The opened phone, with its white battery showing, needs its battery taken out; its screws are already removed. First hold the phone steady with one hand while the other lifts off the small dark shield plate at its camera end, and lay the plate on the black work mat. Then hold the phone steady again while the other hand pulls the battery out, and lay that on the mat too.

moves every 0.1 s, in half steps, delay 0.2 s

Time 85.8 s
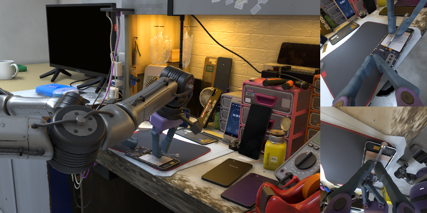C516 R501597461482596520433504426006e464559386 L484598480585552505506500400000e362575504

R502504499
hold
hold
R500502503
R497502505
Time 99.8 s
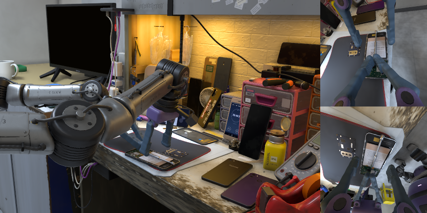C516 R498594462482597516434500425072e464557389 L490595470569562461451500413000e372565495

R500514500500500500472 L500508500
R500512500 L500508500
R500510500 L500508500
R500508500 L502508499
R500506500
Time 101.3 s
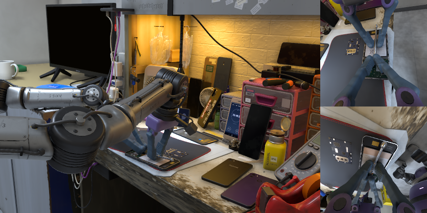C516 R498599462482597516433500425007e464559388 L490598470569561461451500413000e372566494

hold
hold
R506500495
R511498491
R516496488
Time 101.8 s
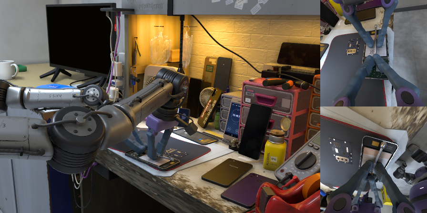C516 R498599462482597516433500425007e464559388 L490598470569561461451500413000e372566494

R518494483
R522486480499500498500
R524476478498498494500
R522478483495494484500 L500510500
R517486486492492473500 L502512499
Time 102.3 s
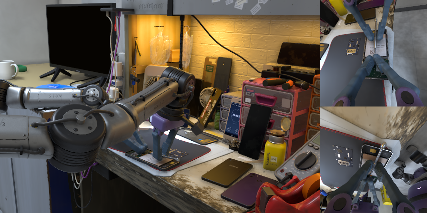C516 R503597458482597516434500425007e465558387 L491598470569561461451500413000e372566494

R514490489491492469500 L502514499
R515492490491492469500
R515492490491492469500
R514490492491490469500
R515490490491490469500
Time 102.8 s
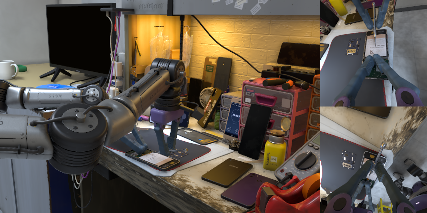C516 R507593455502600510439509421007e467557381 L491598470569561461451500413000e373566494

R515490490491492469500
R514490489491492469500
R514490492491492469500
R514490492491492469500
R514490492491490469500
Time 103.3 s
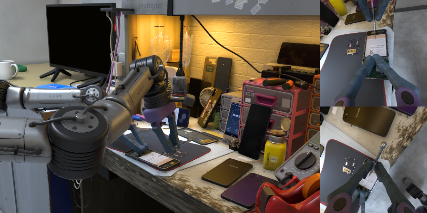C516 R511589451535594502452520415007e468556376 L491598470569561461451500413000e373566494

R514494492490492472500
R512500493491494476500
R508502497496496485500
hold
hold
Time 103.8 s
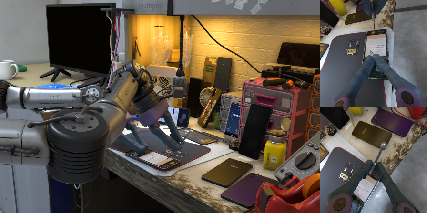C516 R514587449559581498465524410007e469556372 L491598470569561461451500413000e373566494

R500502500
hold
hold
hold
hold
